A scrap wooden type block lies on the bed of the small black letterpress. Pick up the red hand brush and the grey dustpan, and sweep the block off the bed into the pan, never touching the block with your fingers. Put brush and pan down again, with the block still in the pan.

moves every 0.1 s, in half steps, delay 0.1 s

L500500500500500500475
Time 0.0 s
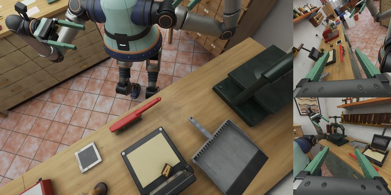C564 R427584352596515478476511404080e352640390 L519577371425536444458539582080e583622392

L495512487504498498500
L487530467508498497500
L479548446514496494500
L474560433517494491500
L470568429517494491500
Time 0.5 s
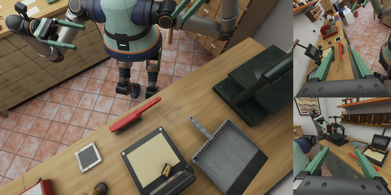C564 R427584352596515478476511404080e352640390 L516585363428543446458534584055e582625393

L470570429518494492500
L470570429519492491500
L468570431519492491500
L467570432519494491500
L467570432519494491500
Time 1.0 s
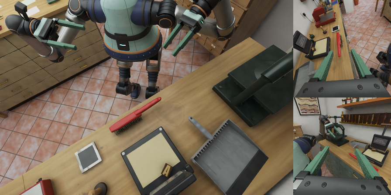C564 R427584352596515478476511404080e352640390 L507604344435559452456522587055e582626395

L466572431518492489500
L464572432518492489500
L464572435519492491500
L463572437519492491500
L465570441518494492500
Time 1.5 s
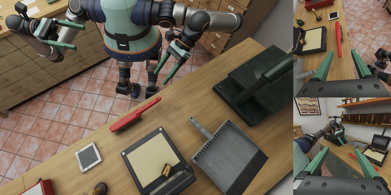C564 R427584352596515478476511404080e352640390 L497623327444573461452510587055e584611389

L465566446518494492500
L469558453515494492500e468434443
L473548462511494494500e466454448
L480530474508496497500e476472464
L492512488
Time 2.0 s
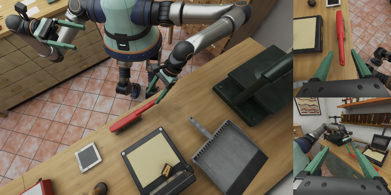C564 R427584352596515478476511404080e352640390 L489639314451582470448500585055e577591375

hold
hold
L496504499
L483524490
L469548480
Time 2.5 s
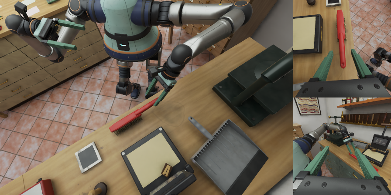C564 R427584352596515478476511404080e352640390 L488641313451582470448500585055e575590373

L463560475
L464556478
L469546480e463478464
L478534485499502501500
L488518492
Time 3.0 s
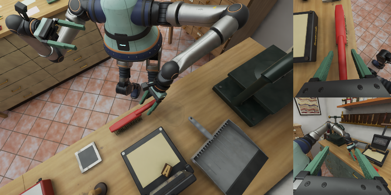C564 R427584352596515478476511404080e352640390 L480655307451582470448500585055e566585363

hold
hold
L500498500500500500460
L500500500500500500460
L501500499500500500460
L500500500500500500460
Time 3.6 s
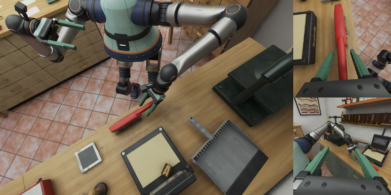C564 R427584352596515478476511404080e352640390 L479656307451582471448500586046e564584361

L500500500500498500463
hold
hold
hold
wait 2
L497470500500498500500
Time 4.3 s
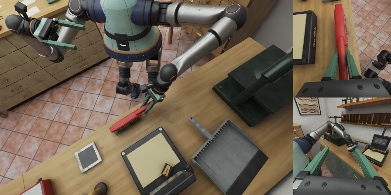C564 R427584352596515478476511404080e352640390 L479656307451582470448500585021e564584361

L492444503500492500500
L473446508497482500500
L460470515499472501500
L454492518499466501500
L453504519500464503500
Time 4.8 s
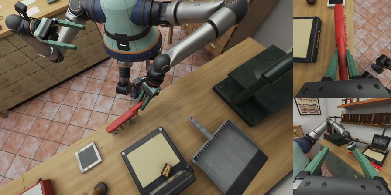C564 R427584352596515478476511404080e352640390 L474647308456583464437501578021e560576361

L454510518500464503500e436472469
L455510513499464504500e439490463
L459506509499466504500e444504463
L465500503499466504500e447510466
L473492491499466504500e450514471
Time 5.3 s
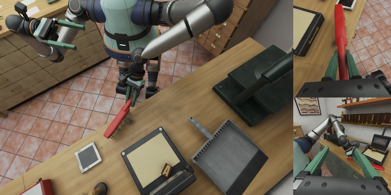C564 R427584352596515478476511404080e352640390 L463649312471582451414501552021e542569352

L479490484499466504500e465528471
L488506484499472504500e477552466
L492526485499480501500e483568463
L498536490499490501500e492558473
L501536496
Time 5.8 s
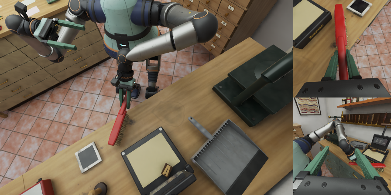C564 R427584352596515478476511404080e352640390 L458651308485582444403500526021e533579343

L503520500499500501500
L501506501
hold
hold
hold
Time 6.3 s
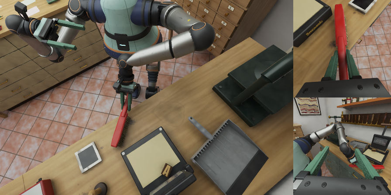C564 R427584352596515478476511404080e352640390 L458656308485581444403499524021e533583341

hold
R508510491501508501475 L500500500500498500536
R516522482504516504500
R523530475507522507500
R527534470507526507500 L500498503
R527536470507528507500 L501478517499500499500
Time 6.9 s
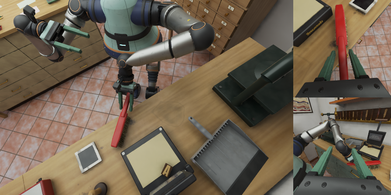C564 R431589348592519467464514408055e351640391 L458656308486581444403499523045e533583341

R527538470509530508500 L506454532
R527538473509530508500 L512434546e513444528
R527538473507528507500 L521426549501500499500e524444536
R526538475506528508500 L543436531508504494500
R524538476508530510500 L568458508514510491500
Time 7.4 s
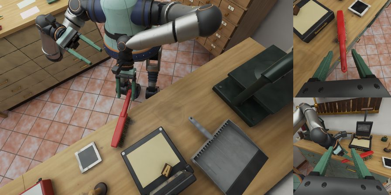C564 R438599340579528445440517422055e351639391 L461641318486582444403501524057e536573347

R526536478509530508500 L587480485518512489500
R524538479507530507500 L595494470519514488500e578518542
R523538480507528507500 L595502464519514488500e566520538
R522538482509528508500 L595504464519514488500e552526531
R522536485509528508500 L595504464521514486500e541528524
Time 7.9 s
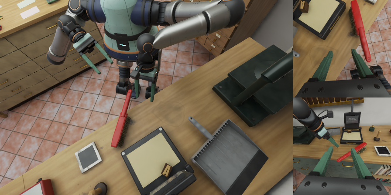C564 R445610335559538429420517443055e358637383 L485637312489591460407504536057e557576358

R522536485509530508500 L597504464521514486500e532526518
R521538486507530507500 L596502466519514485500e523522513
R521538489507528507500e548480468 L596502466519514485500
R521538492509528508500e545466465 L595502464519514488500
R521538492509528508500e547458467 L595502464519516488500
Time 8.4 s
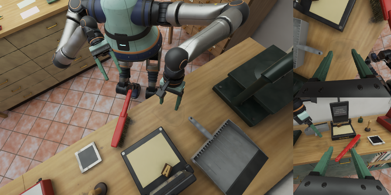C564 R451620331535547419406514468055e371634373 L511638303496598480413506550057e565582363

R520538493509528508500e548460471 L595502467519516485500
R518538495509530508500e554460473 L596500466519514485482e483484490
R520538499509530508500e558462475 L597500464518514486500e478484483
R520538499509528508500e560466479 L596500463518516486500e468482476
R518536501509526508500e559470486 L593502466521516486500e457486469
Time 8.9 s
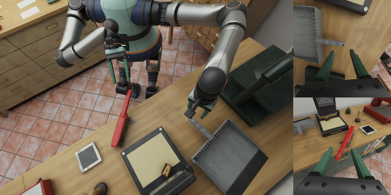C564 R456630330508556417400509496055e385623365 L537639294505600498422505562042e563582360

R517536502509526508500e559468489 L593498466519514485500e449490461
R517532505507524507500e552456490 L589500467518514486500e446504456
R514528502506522505500e546452494 L579500469515514489500
R510520501504516504500e535464497 L558500477511510491500
R506514503503508503500e520478499 L538504488508506494500
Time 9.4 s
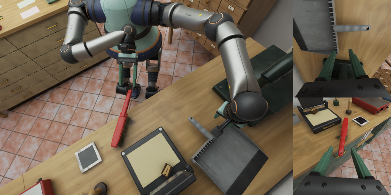C564 R461639330486560422402502519055e399612362 L560639285515598514431500572039e549582349

R504508504503506503500e514484499 L529506494510504495500e450518471
R504508501503506500500e513490501 L524500489504504496500e446512470
L511492485498504496500e464504486
R501502501500500500500 L503494494e487504496
hold
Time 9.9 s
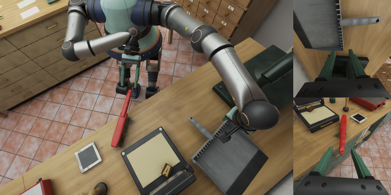C564 R462641330482562424403501524055e403609362 L566638283519597517433500575039e537586342

hold
R495516482e491490498 L500526503
R491532465e487480499 L500552506
R489540455e482476499 L503566508
R489544452e489472501 L506568511
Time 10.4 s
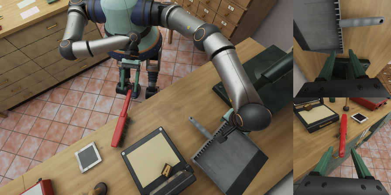C564 R461646326481561423403500524055e402607362 L566646284519597518433500575039e540586343

R489542455e492480500 L508562510
R491534462e494494500 L509554508
R492528471 L509544508
R495520479 L506532505
R497510489 L504516501
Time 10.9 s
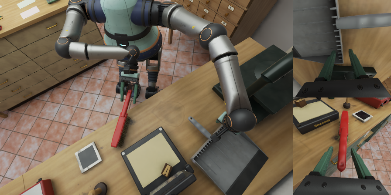C564 R458655315481561423403500524055e400603362 L568660287519597517433500575039e545588345

hold
R500500500 L500500500
R500500500501500501460 L499500501500500500460
R500500500501500501460 L500500500
R500500500500500500460
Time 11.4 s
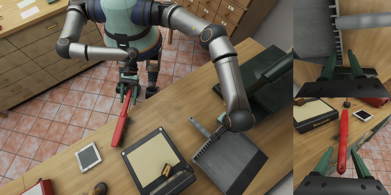C564 R458656314481562424403500524050e400604362 L569662287519597517433500574030e546589345

R500500500500500500460
R500500500500500500464
hold
hold
hold
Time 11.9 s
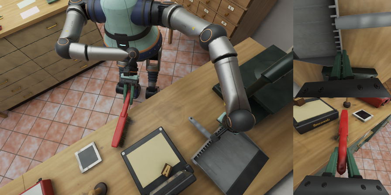C564 R458656314481562424403500524022e400604362 L569662287519597518433499575002e546589345

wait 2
R500488500 L497472506
R500474500 L495440512499500499500
R499462499 L492414520496504499500
R500458500497498500500 L492408530497510500500
R501454496496496502500 L495420538497520500500
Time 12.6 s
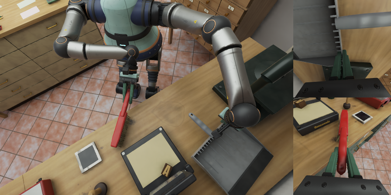C564 R458652314482563424403500524022e399602362 L568651289520596517434500575002e548581349

R501452490496492502500 L498438544499530499500
R501454482494490500500 L502458545499534499500
R500460476496486499500 L502474542499534501500
R502472474497484500500 L502486537499534501500
R503482473499484501500 L503490530497534500500
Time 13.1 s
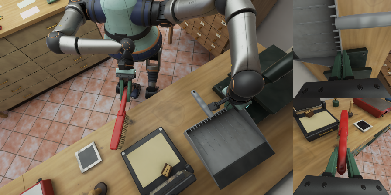C564 R458640310488562422401500515022e395596363 L567637301523597510457501590002e558568365

R503492473497482500500 L502494521497534500500
R502496474497482500500 L502498513497534500500
R502498474497484500500 L500502506499534499500
R503496473497484500500 L500504500499534501500
R502496474497482500500 L501506496499534501500
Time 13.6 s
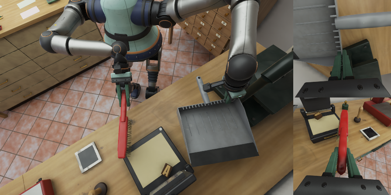C564 R459638303501562421400500498022e388596364 L567636306526597501490502599002e565568374

R502496474497484500500 L501508493497534500500
R502496474497484500500 L501510490497534500500
R504496474497482500500 L499512486497534503500
R502496474499482499500 L499514483497534503500
R502496474499484499500 L499514480497534500500
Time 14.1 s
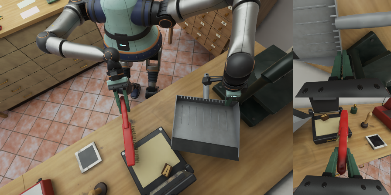C564 R460637296514561422402499481022e383597364 L567640303523597491523503597002e569571377

R502496474497484500500 L500516479497536500500
R503496476497484500500 L499518477499536501500
R502496474499484499500 L497518476499536501500
R502496474497484497500 L497516476499534501500
R504498471496484499500 L499516477499534501500
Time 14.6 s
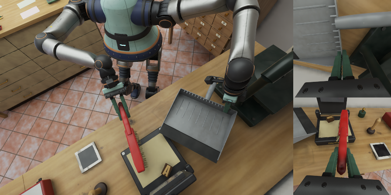C564 R460637289527562426406500466022e380598365 L567645298519597483554504584002e571576376

R508500470496486499500 L499518477499534501500
R513504471497490500500 L499518477499534501500
R514506472499494499500 L497518476499534501500
R513508474499496499500 L497520470497530503500
R512506478 L497524465499524501500
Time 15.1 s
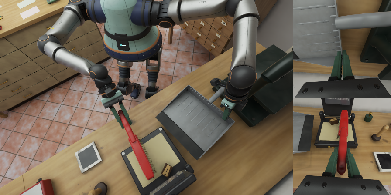C564 R462638281535561429411500455022e383601364 L567650291512597477578505562002e572580374

R510506483 L498526460499514501500
R511506485 L497522462
R504502490 L497512476
hold
R500496500
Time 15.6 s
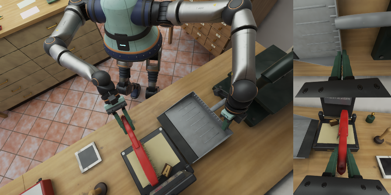C564 R465640276536561430411500454022e388602363 L567656282509596475585506553002e567581366

R500498500497500497500 L500498503
R500498500 L500500503501500501500
hold
hold
hold
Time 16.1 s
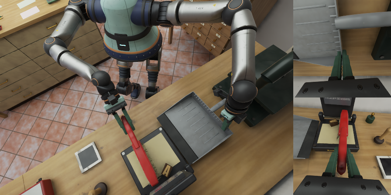C564 R465640276536561429411500454022e388603363 L567656282509596475585506553002e567581366

hold
R500496500
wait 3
R507506493500502500500
R515514487500506500500
R521516489500508500500 L500498500
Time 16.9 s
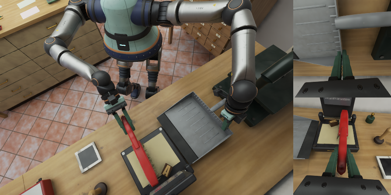C564 R465641276536561430411500455022e389603363 L567656282509596475585506553002e567581366

R520510496
R514504502
R509500502497494500500
R497498497499482499500
R485498489499474499500
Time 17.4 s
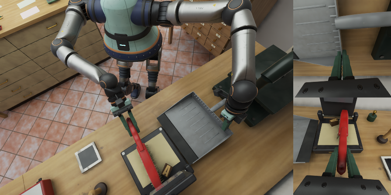C564 R470644275534562429410500457022e394604362 L567656282509596475585506553002e567581366

R477498484499474499500
R478496483499474499500
R481494480496474499500
R482496478496474499500
R488496478497474497500
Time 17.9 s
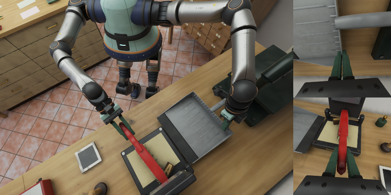C564 R464644271550563440423500436022e390608363 L567656282509596475585506553002e567581366

R495498479497476497500
R506498487496480499500
R517498496497486500500
R517496502499492499500
hold
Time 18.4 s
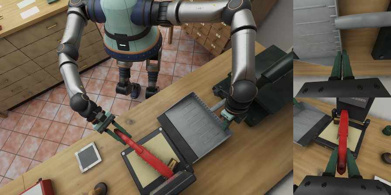C564 R462644268562562452439499421022e397611362 L567656282509596475585506553002e567581366

hold
R516500512
R530500527499502499500
R537502539499502499500
R538498545500502497500
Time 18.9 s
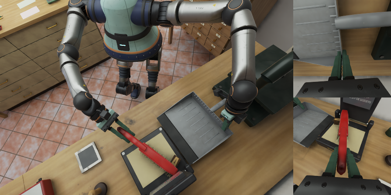C564 R466644270562562452439499421022e396612362 L567656282509596475585506553002e567581366

R539498543
R539498541500502497500
R540498539500504497500
R540498539500506497500
R542498541499506499500
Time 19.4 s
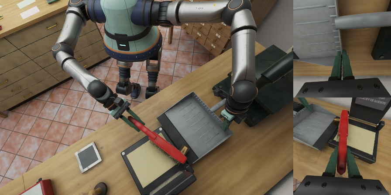C564 R477644281561562450436500423022e391610362 L567656282509596475585506553002e567581366

R543498539499506499500
R543498539499506499500e517476496
R540498536499506499500
R537498534500506497500
R533500530501504499500
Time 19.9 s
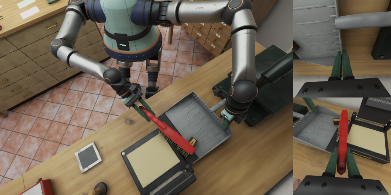C564 R489644292557561446432500427022e394604362 L567656282509596475585506553002e567581366

R527498524499504499500
R522498520499504499500
R512498511
hold
hold
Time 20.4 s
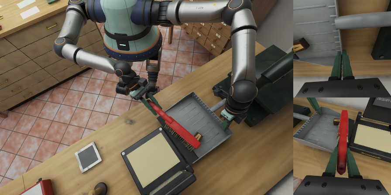C564 R495644298555562444429501430022e398603362 L567656282509596475585506553002e567581366

R481476488 L499500504
R461456481499504499500 L502502507501500501500
R446456486497518497500 L500504508
R445472501497528497500 L499504510501502501500
R450488514499534499500 L499506510501502501500
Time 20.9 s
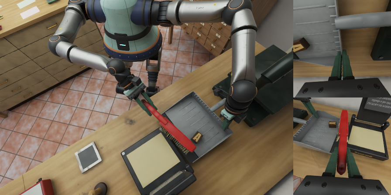C564 R488638295552562441425501434022e393600362 L567657283510596475585505553002e568581366

R456500522500536500500e492478503 L500506508504500501500
R462504524499538499500e500482503 L499506507
R462504524499538499500e504490501 L498504509501500501500
R462506527500536500500 L498504509
R460506529500536500500 L497504506501502501500
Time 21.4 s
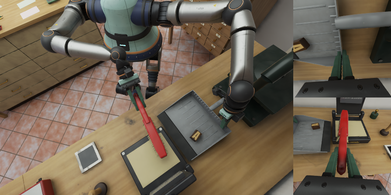C564 R476637300529562427407501464022e391595363 L567659285510597477585503552002e568582367

R460506529497536500500 L497506506
R460506529497536500500 L496504504501500501500
R462506530499536499500 L497504506501500501500
R460508529500536500500 L496504504
R460518529499536501500 L496504504501500501500
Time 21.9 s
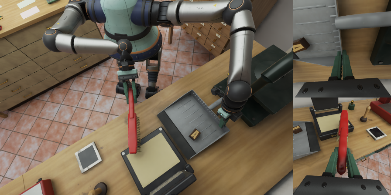C564 R465639308502562421400501498022e394594363 L566661286510597478586502552002e568582367

R466530526499534501500 L496502504
R478546518497522500500 L496502504501500501500
R488560510499510499500
R496556504499504501500 L499500504501500501500
R499542501 L499500504
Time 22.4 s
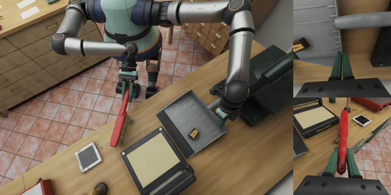C564 R458650314483562423403501523022e399599362 L566662287511597479586501552002e568582367

R501522501
L499500501
hold
hold
R500500500
R500502500500500500536 L499502501500500500534
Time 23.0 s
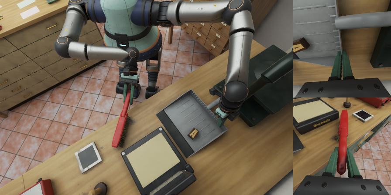C564 R458656314482562424403500524022e400602362 L566662288511597479586501552002e568582367

hold
hold
hold
L500500500
hold
